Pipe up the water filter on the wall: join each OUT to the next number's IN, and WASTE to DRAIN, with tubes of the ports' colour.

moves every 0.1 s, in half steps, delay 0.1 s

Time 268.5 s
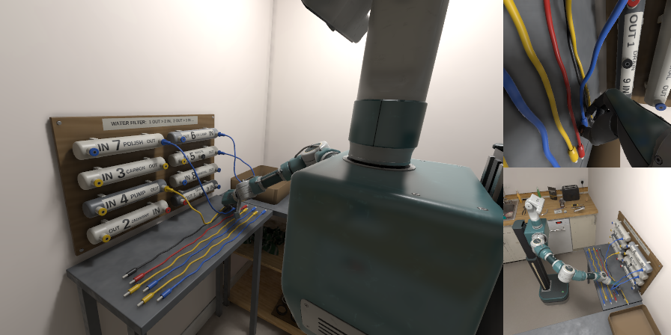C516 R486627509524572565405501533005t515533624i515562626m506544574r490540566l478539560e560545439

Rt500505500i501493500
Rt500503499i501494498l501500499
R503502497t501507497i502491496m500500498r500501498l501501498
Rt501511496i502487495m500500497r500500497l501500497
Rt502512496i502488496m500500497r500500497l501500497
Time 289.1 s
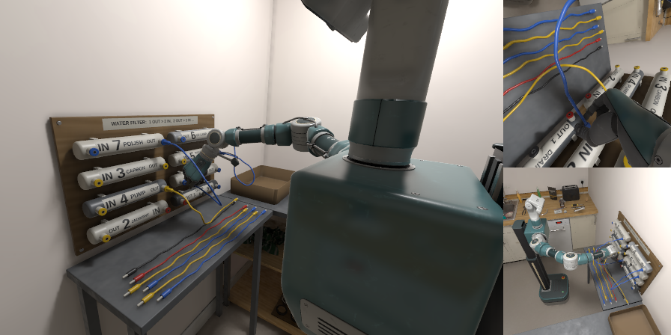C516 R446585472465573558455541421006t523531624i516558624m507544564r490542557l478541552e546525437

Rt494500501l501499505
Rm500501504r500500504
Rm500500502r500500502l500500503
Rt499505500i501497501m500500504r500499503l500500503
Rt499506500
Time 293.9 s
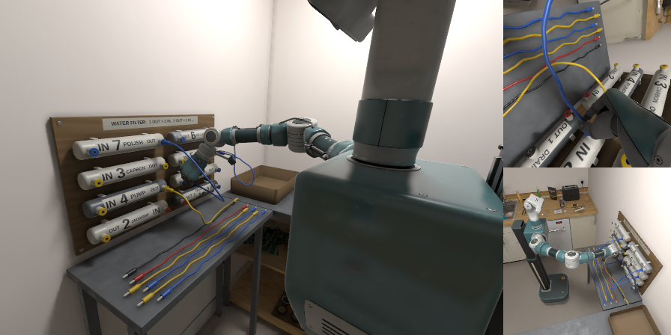C516 R444584473466574557455540421000t518539625i517552626m507545563r490543556l478542551e541526436

R481498507t501532485i505470484
hold
R480498505
hold
hold
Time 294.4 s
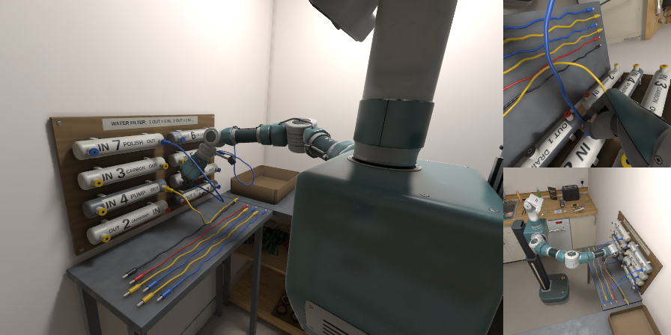C516 R444584473466574557455540421000t518539625i517552626m507545563r490543556l478542551e541526436

R487498504
R494496503t500525489i504477489m500500502r500499501l500500501
R499496501t499508496i501494497m500499506r500498503l501499503
R501494499t498493499i499510500m500499510r500497507l501498507
R506486492t498489499i498513499m500499509r500499505l500498505
R514478483500504503500t498488500i498514499r500499503
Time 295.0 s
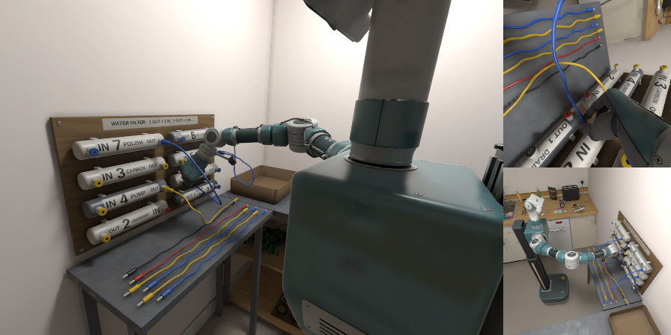C516 R444584473465574558455541421000t517538624i517555626m507544569r490541559l479540554e543525437

R529474475500512503500t499493500i499508500r500500502l500500502
R540472478500518506500t499499500i499502500r500500502e551472504
R551470484498524510500t500501500r500500502
R561472488497530511500i500498500r500500502l500500501
R571480493498534513500r500500502
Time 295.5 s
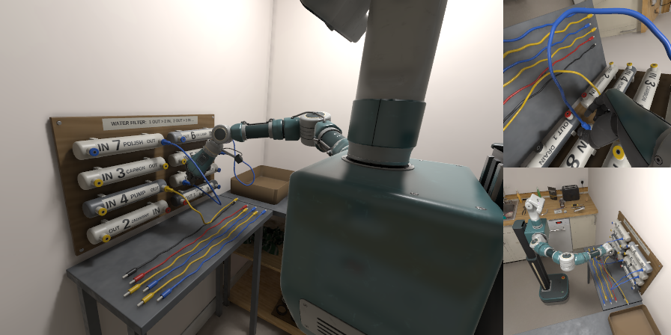C516 R452578469469572561443538427012t515528624i515567625m507543574r490540564l478540558e556519437

R576486496498536513500
R579494499498538513500l501499501e584514497
R578502500500538511500
R575512503501538510500
R573520504501538510500
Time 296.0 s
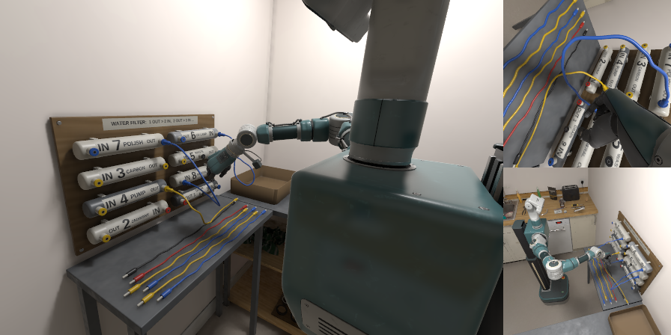C516 R475576469484570570416528453011t515528624i515565625m507543574r490540566l479539560e582521436

R573524504501538510500
R575528506501538510500
R575530506501540510500
R575530506500540508500
R575530506500538508500
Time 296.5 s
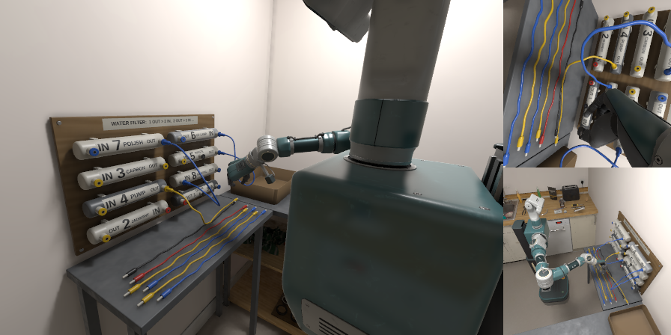C516 R494582471501568573404520482011t515528624i515565625m507543574r490540566l479539560e595528433

R576528507500538508500
R576526507498538510500
R576522507498538510500
R575520509498538510500
R571516510498536510500
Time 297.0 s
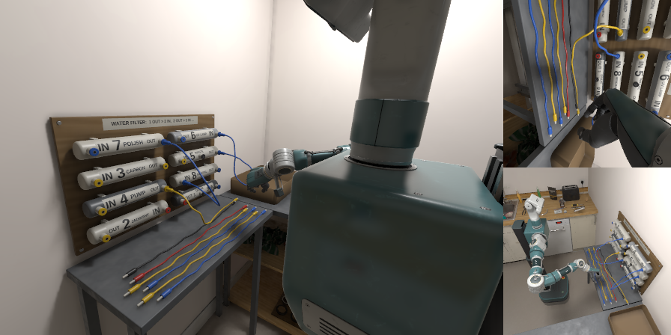C516 R515590473520570568402511517011t515528624i515565625m507543574r490540566l479539560e609536427

R559512510500530508500
R546510511501526507500
R529510516501522504500
R517510520500516503500
R507506513501508501500
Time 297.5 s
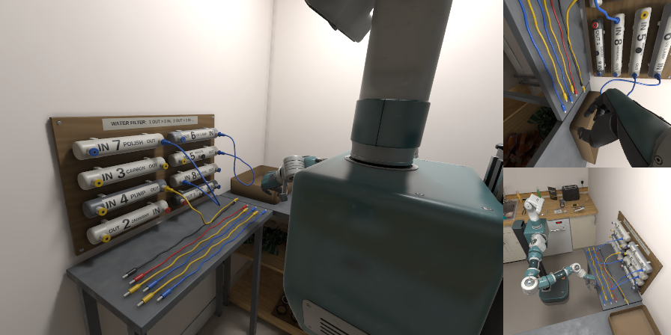C516 R530593476532572561410504543011t515528624i515565625m507543574r490540566l479539560e616540422

hold
hold
hold
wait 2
R499498499
hold
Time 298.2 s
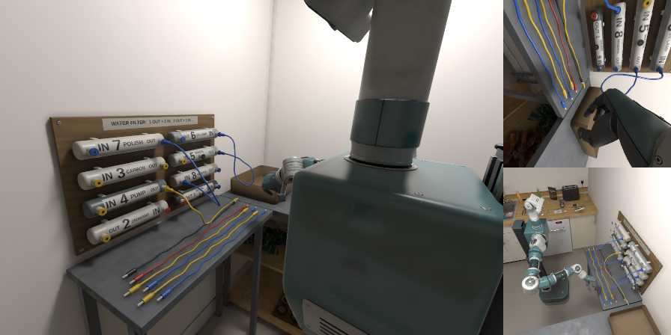C516 R531594478534572560411503546011t515528624i515565625m507543574r490540566l479539560e615539422

hold
hold
B501497500
B505489500
B510478500
B515468500
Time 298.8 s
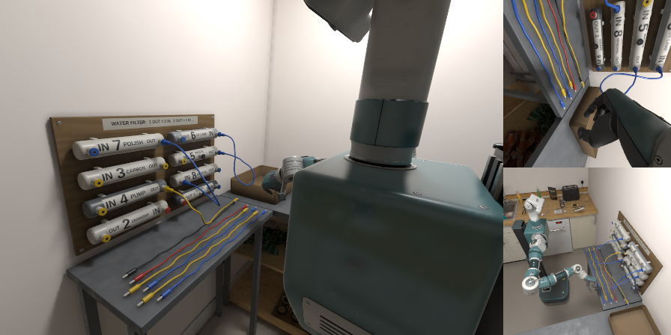C516 R531594480533572561411503546011t515528624i515565625m507543574r490540566l479539560e615539424

B517463500
B517462500
B516466500
B512473500
B507484500
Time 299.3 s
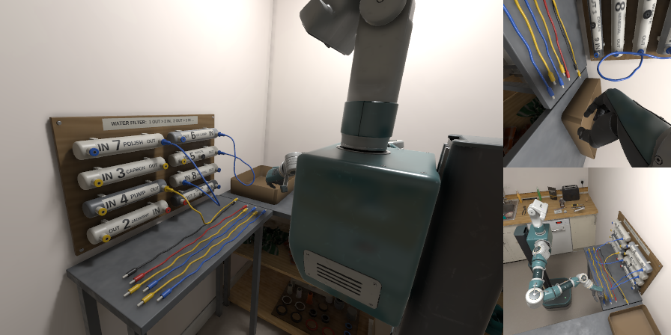C516 R537595502534572560411503546011t515528624i515565625m507543574r490540566l479539560e620539444

hold
hold
hold
hold
hold
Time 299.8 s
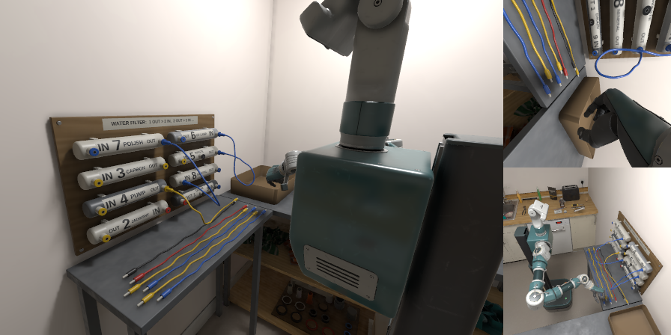C516 R537594503533572561411503546011t515528624i515565625m507543574r490540566l479539560e621539448

hold
hold
hold
R494494508501500501500
R487496521501500504500
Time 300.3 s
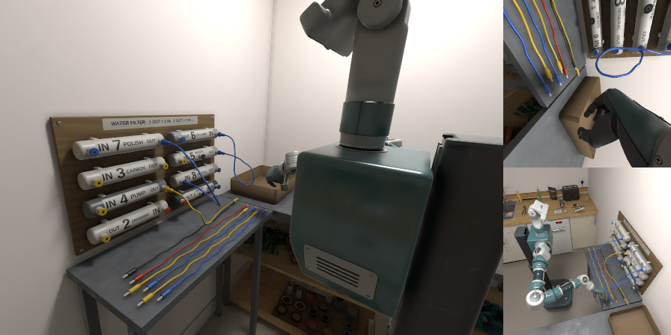C516 R537594504533572561411503546011t515528624i515565625m507543574r490540566l479539560e621539448

R478510535501500507500
R469524546501500510500
R456538556501500510500
R444546557504500510500
R428548550506498506500
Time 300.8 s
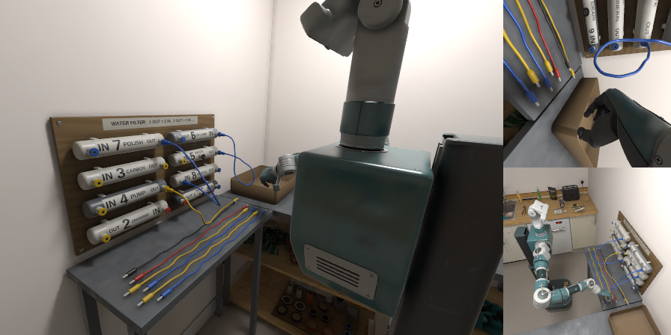C516 R529600517528574561411496546011t515528624i515565625m507543574r490540566l479539560e613537453

R416546539504494501500
R403536529503494497500
R396524522503496494500
R396510519500500492500
R402500522499502490500
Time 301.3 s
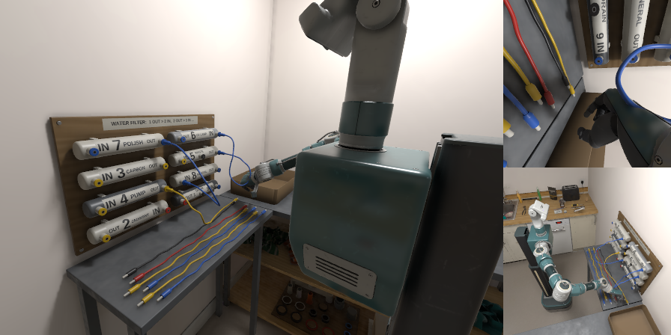C516 R505611527528572564410497543011t515528624i515565625m507543574r490540566l479539560e586536464

R412492524497504494500
R427494520496504496500
R453506515496504496500e429504496
R472516508e449504493
R489512503e472508497
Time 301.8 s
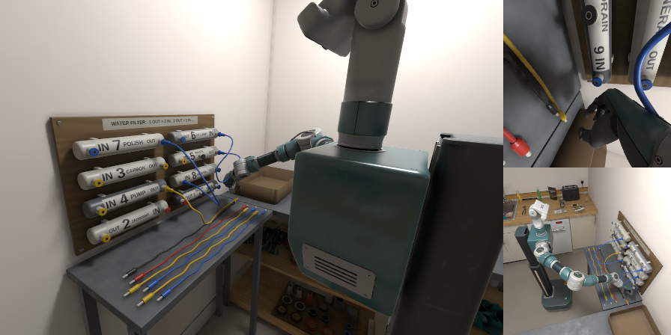C516 R486612533534572560411503546011t515528624i515565625m507543574r490540566l479539560e560537465

hold
hold
R501498496
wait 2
R501498496
hold
R501498496
hold
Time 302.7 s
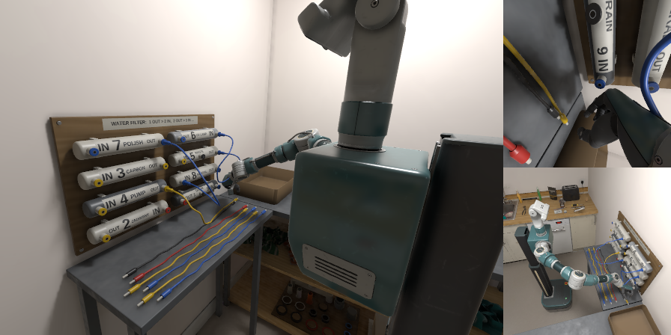C516 R485613534534572561411503546011t515528624i515565625m507543574r490540566l479539560e558537464

hold
R501516499500502500500
R503536500500504503500
R503552500501504504500
R504552501503504503500
R503542500
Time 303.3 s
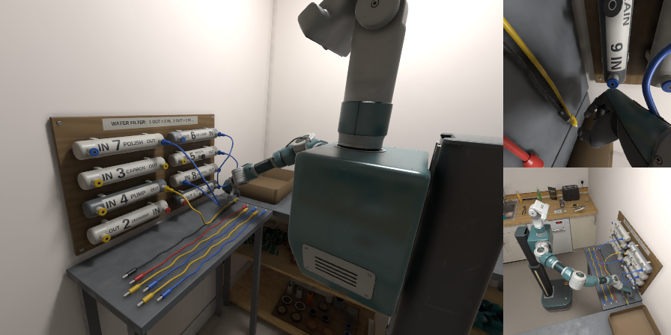C516 R486622534534572560412501548011t515528624i515565625m507543574r490540566l479539560e556542464

R500528497
R500514497
hold
hold
Rt500503500i500498500
Rt500505500i500496500
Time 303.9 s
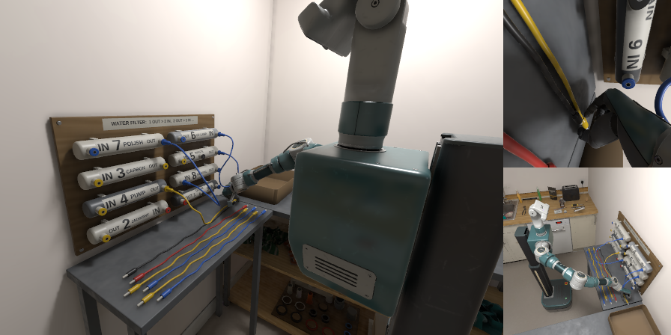C516 R486627535534572560413501549011t515528624i515565625m507543574r490540566l479539560e554546463

hold
Rt501505500i501495500
Rt500504500i500495500
Rt500504500i501495500
Rt500501500i501494500
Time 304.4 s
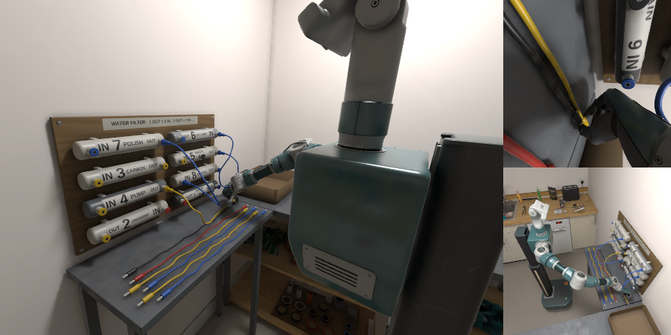C516 R486627535534572561413500549003t515535625i515561626m507543574r490540566l479539560e554546463

Rt501503499i501495498
Rt501508497i501491496m500500498r500500498l500501498
Rt501512496i502488496m500500497r500500497l501500497
Rm500500497l501500497
Rm500500497r500500497l501500497
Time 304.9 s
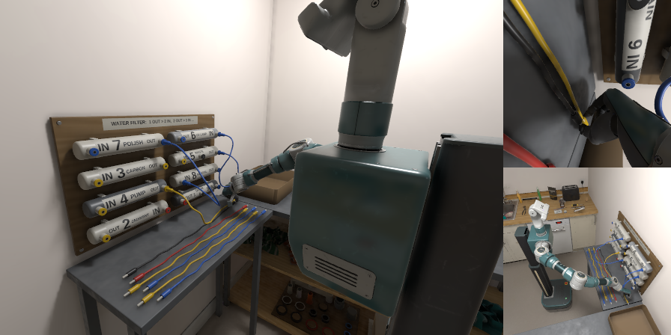C516 R486627535534572561413500549001t515536624i516560625m507543572r490540564l479539558e554546463

Ri502489496m500500497r500500497
Rm500500497r500500497l500500498
Rm500500497r500500497l500500498
hold
Rm500500497r500501497l500501498
hold
